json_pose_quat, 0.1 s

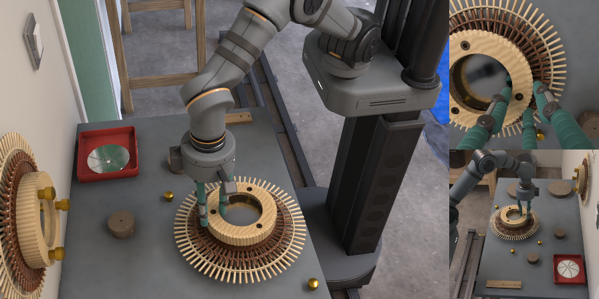R 474 385 104, 0 0 -100, 51 86 0, 38. Camera 544 1011 886, -12 -71 -69, -99 16 0
{"arm": {"position": [0.474, 0.385, 0.104], "rotation": [0.002, 0.264, 0.965, 0.002], "gripper": 0.038}}

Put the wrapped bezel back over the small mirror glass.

{"arm": {"position": [0.474, 0.385, 0.101], "gripper": 0.028}}
